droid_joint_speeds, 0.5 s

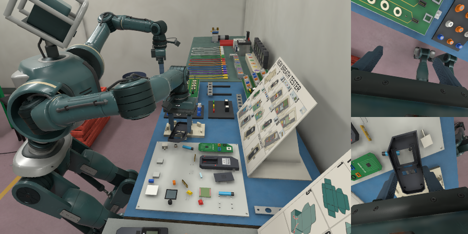R joints 107 24 -105 98 -76 80 0, 447 -64 62, 0 0 -100, -94 33 0, 55. L joints -26 117 34 112 114 -86 35, 388 343 146, 0 0 -100, 0 -100 0, 110. Torso joints 269. Base. Camera 403 -881 567, 3 87 -49, 100 -6 -5

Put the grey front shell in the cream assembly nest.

[-0.13, -0.24, 0.15, -0.23, -0.06, 0.10, -1.54, 0.52, 0.00, 0.00, 0.00, 0.00, 0.00, 0.00, 0.00, 0.00, 0.000, 0.000, 0.000, 0.000]
